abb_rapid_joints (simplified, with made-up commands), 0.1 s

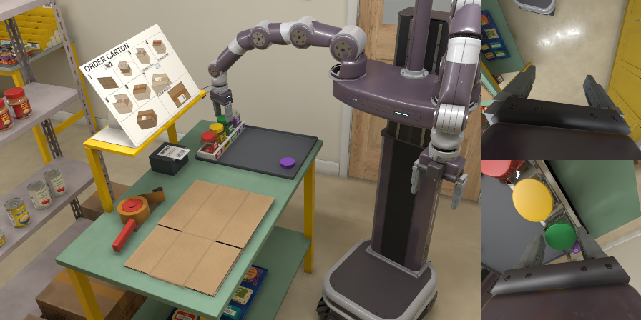R joints 75 81 5 47 0 47 111, 200 -708 118, 0 1 -100, -9 -100 -1, 65. L joints 19 13 37 96 0 34 -19, 399 302 304, 0 0 -100, 0 100 0, 94. Torso joints 878. Base. Camera 1380 639 1080, -57 -61 -56, -69 72 -8
T_ROB_R: MoveAbsJ [75.0,80.8,5.3,47.2,-0.1,47.1,110.5], v10, fine, tool0;
T_ROB_R: g_MoveTo 65.2;
T_ROB_L: MoveAbsJ [18.8,12.5,37.1,96.5,0.1,34.0,-18.8], v10, fine, tool0;
T_ROB_L: g_MoveTo 94.0;
Set_torso [877.7];
Set_base [0.0,0.0,0.0];

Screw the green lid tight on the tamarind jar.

T_ROB_R: MoveAbsJ [74.9,80.3,5.6,47.3,-0.5,47.2,83.8], v40, fine, tool0;
